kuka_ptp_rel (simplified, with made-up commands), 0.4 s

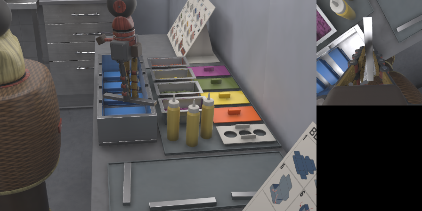R joints 10 -4 38 115 -2 28 19, 433 -72 178, 5 -2 -100, -47 -88 0, 19. Torso joints 355. Base. Camera 424 -1225 749, 8 88 -47, 100 -8 1

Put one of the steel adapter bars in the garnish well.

PTP_REL {A1 -8.45, A2 -1.94, A3 0.32, A4 2.15, A5 -0.40, A6 -1.21, A7 -7.37}
GRIP(10.7)
